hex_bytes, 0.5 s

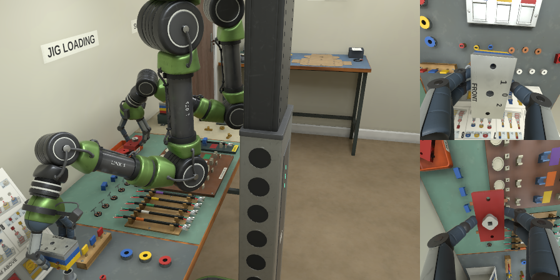R -292 573 1276, 0 100 0, 95 0 -30, 43, tips 0 -30 145, 12 30 146, -12 30 146. L -355 565 651, 0 100 -1, -31 -1 -95, 42, tips 0 30 145, 12 -30 146, -12 -30 146. Base. Camera 743, -1 41 91, 100 2 0

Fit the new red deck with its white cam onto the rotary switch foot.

89E8527C88087EB7C9C7E8008008008008008008008008008047FE7FE800800800C7F800800800800800800800800800800800800
